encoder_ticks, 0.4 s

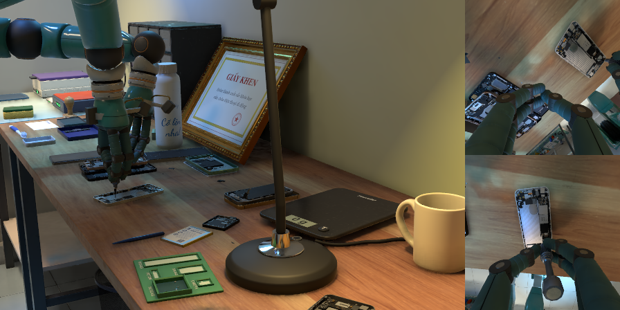R joints 136 48 -118 103 109 -55 151, 492 -82 59, 1 0 -100, 17 -99 0, 3, tips 0 -10 145, 12 9 146, -12 13 146. L joints 107 35 -73 60 -77 93 -90, 562 49 56, -29 -12 -95, -70 -65 29, 0, tips 0 6 145, 12 -4 146, -12 -3 146. Torso joints 381. Base. Camera 172 -1256 391, 43 87 -25, 90 -45 -2
3601,2590,703,3217,3294,1421,3764,3,0,-10,145,12,9,146,-12,13,146,3264,2448,1216,2728,1170,3103,1020,0,0,6,145,12,-4,146,-12,-3,146,381,0,0,2048

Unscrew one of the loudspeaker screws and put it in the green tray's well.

3597,2588,702,3216,3290,1425,3766,0,0,5,138,12,4,144,-12,-4,137,3264,2448,1216,2728,1170,3103,1020,0,0,4,144,12,-2,145,-12,-2,146,381,0,0,2048
